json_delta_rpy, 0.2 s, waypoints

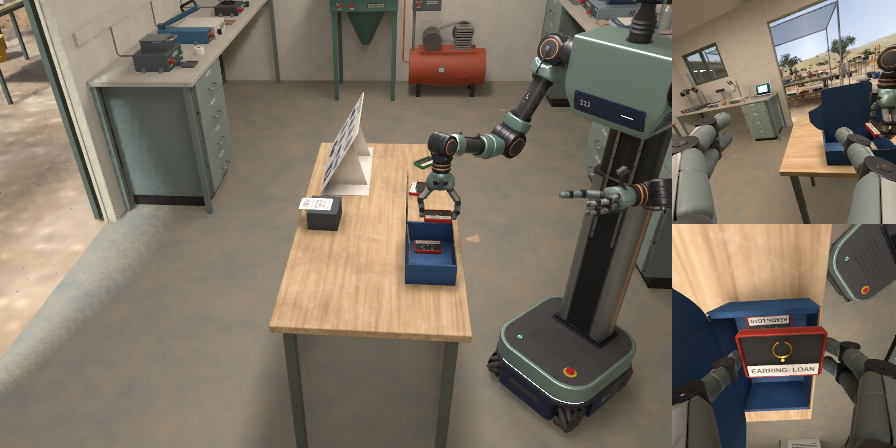R 529 -259 936, 10 12 -99, -75 66 0, 85, tips 0 -53 145, 12 49 146, -12 49 147. L 434 147 1145, 88 -47 0, -45 -85 -28, 115, tips 0 67 145, 12 -66 146, -12 -66 146. Base. Camera 1664 827 1955, -46 -69 -56, -82 58 -4

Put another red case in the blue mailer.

{"right": {"position": {"x": 23.4, "y": 19.7, "z": -4.4}, "grip": 0.56, "thumb": {"thumb_x": 0.0, "thumb_y": 15.1, "thumb_z": -0.2}, "index": {"index_x": 0.0, "index_y": -14.0, "index_z": -0.2}, "middle": {"middle_x": 0.0, "middle_y": -11.2, "middle_z": -0.1}}, "left": {"position": {"x": -0.4, "y": -0.5, "z": 0.2}, "thumb": {"thumb_x": 0.0, "thumb_y": 0.7, "thumb_z": -0.1}, "index": {"index_x": 0.0, "index_y": 0.5, "index_z": 0.3}, "middle": {"middle_x": 0.0, "middle_y": 0.1, "middle_z": -0.3}}, "base": {"forward": 0.1, "left": 0.1, "turn_left": 0.0}}
